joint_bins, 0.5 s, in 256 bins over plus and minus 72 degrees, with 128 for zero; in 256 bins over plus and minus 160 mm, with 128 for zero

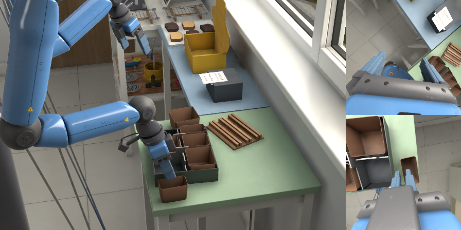R joints -6 -26 113 -10 -72 21, 327 -226 857, 27 -14 -95, -23 -97 7, 16. L joints 12 -7 125 0 -97 -166, 438 291 1006, 34 7 -94, 42 -90 8, 94. Torso joints 803. Base. Camera -137 -1320 1816, 34 77 -54, 91 -42 -3

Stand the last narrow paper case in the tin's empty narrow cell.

128 129 123 128 132 129 43 128 128 128 128 128 128 255 128 128 128 128
